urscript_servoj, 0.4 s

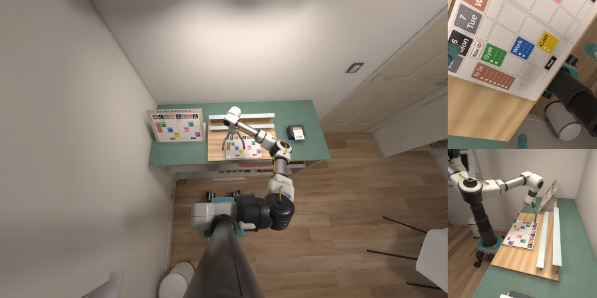R joints 58 24 -71 87 76 -103 -121, 518 -89 104, -31 -2 -95, -95 -1 31, 175, tips 0 -96 199, 83 48 200, -83 48 200. Torso joints 494. Base. Camera 36 -6 1194, 38 -1 -93, -2 -100 0
servoj([1.0169, 0.4233, -1.2471, 1.5184, 1.3254, -1.7930, -2.1160])
rq_move(0)
set_thumb([0.000, -0.096, 0.199])
set_index([0.083, 0.048, 0.200])
set_middle([-0.083, 0.048, 0.200])
set_torso([0.494])
set_base([0.000, 0.000, 0.0000])

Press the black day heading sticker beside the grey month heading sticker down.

servoj([1.0026, 0.4147, -1.2654, 1.4854, 1.3130, -1.7522, -2.1391])
set_thumb([0.000, -0.096, 0.200])
set_base([0.000, 0.000, 0.0003])
